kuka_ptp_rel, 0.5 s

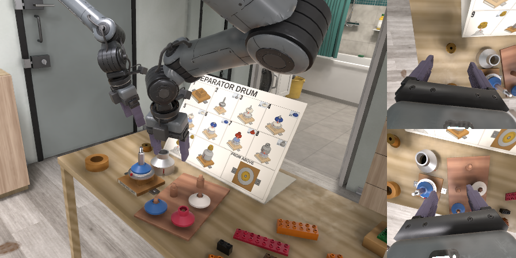R joints 53 36 -98 110 -52 -50 -57, 355 -95 136, 28 12 -95, 40 -92 0, 70. L joints 67 40 -112 104 -41 -39 -51, 426 168 132, 32 -7 -94, -20 -98 0, 84. Torso joints 605. Base. Camera -156 -654 537, 67 63 -40, 70 -71 6

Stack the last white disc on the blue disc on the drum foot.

R: PTP_REL {A1 -2.68, A2 8.73, A3 -3.64, A4 -6.69, A5 17.52, A6 6.35, A7 -12.42}
L: PTP_REL {A1 0.06, A2 0.07, A3 0.00, A4 -0.03, A5 0.01, A6 0.06, A7 -0.08}
